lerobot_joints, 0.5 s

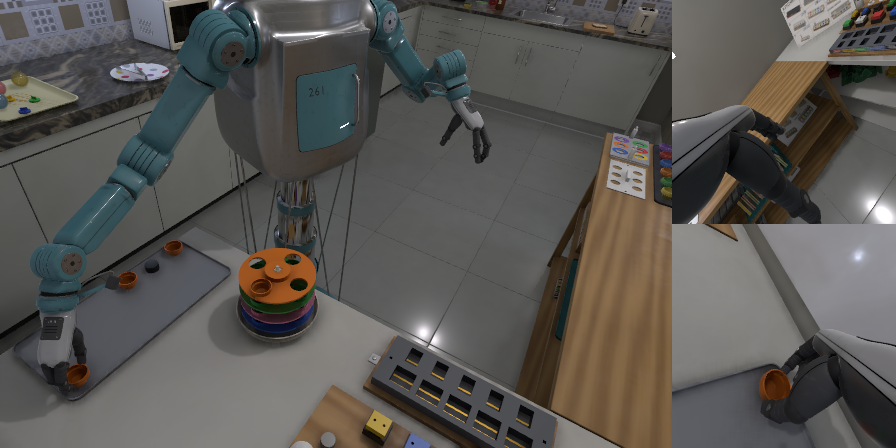R joints -14 33 51 61 48 -44 -25, 202 -716 871, 0 0 -100, 76 -65 0, 26, tips 15 18 125, 15 73 125, 7 44 74. L joints 4 46 -5 142 33 -94 38, 360 283 1113, 0 0 -100, -100 0 0, 96, tips 15 12 123, 21 -106 124, 4 -106 125. Torso joints 481. Base. Camera 842 -706 1632, -54 58 -61, 69 72 8
{"right_j1.pos": -13.6, "right_j2.pos": 32.7, "right_j3.pos": 50.8, "right_j4.pos": 60.6, "right_j5.pos": 47.7, "right_j6.pos": -44.0, "right_j7.pos": -24.8, "right_grip.pos": 27, "right_thumb_x.pos": 15.3, "right_thumb_y.pos": 17.7, "right_thumb_z.pos": 124.5, "right_index_x.pos": 15.0, "right_index_y.pos": 73.5, "right_index_z.pos": 125.3, "right_middle_x.pos": 6.6, "right_middle_y.pos": 43.6, "right_middle_z.pos": 74.1, "left_j1.pos": 4.3, "left_j2.pos": 46.0, "left_j3.pos": -5.3, "left_j4.pos": 142.2, "left_j5.pos": 32.7, "left_j6.pos": -94.3, "left_j7.pos": 37.6, "left_grip.pos": 100, "left_thumb_x.pos": 15.1, "left_thumb_y.pos": 12.0, "left_thumb_z.pos": 123.1, "left_index_x.pos": 21.2, "left_index_y.pos": -105.7, "left_index_z.pos": 124.2, "left_middle_x.pos": 4.1, "left_middle_y.pos": -106.2, "left_middle_z.pos": 125.3, "t1.pos": 480.9, "forward.pos": 0.0, "left.pos": 0.0, "turn_left.pos": 0.0}

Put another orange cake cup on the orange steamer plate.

{"right_j1.pos": -20.4, "right_j2.pos": 31.1, "right_j3.pos": 54.6, "right_j4.pos": 81.1, "right_j5.pos": 42.4, "right_j6.pos": -56.1, "right_j7.pos": -11.5, "right_grip.pos": 10, "right_thumb_x.pos": 16.2, "right_thumb_y.pos": 29.8, "right_thumb_z.pos": 122.4, "right_index_x.pos": 15.9, "right_index_y.pos": 61.6, "right_index_z.pos": 123.0, "right_middle_x.pos": 6.6, "right_middle_y.pos": 43.7, "right_middle_z.pos": 68.9, "left_j1.pos": 4.3, "left_j2.pos": 46.0, "left_j3.pos": -5.3, "left_j4.pos": 142.1, "left_j5.pos": 32.7, "left_j6.pos": -94.2, "left_j7.pos": 37.5, "left_grip.pos": 100, "left_thumb_x.pos": 15.1, "left_thumb_y.pos": 12.0, "left_thumb_z.pos": 123.1, "left_index_x.pos": 21.2, "left_index_y.pos": -105.7, "left_index_z.pos": 124.2, "left_middle_x.pos": 4.1, "left_middle_y.pos": -106.2, "left_middle_z.pos": 125.3, "t1.pos": 480.9, "forward.pos": 0.1, "left.pos": 0.1, "turn_left.pos": 0.0}
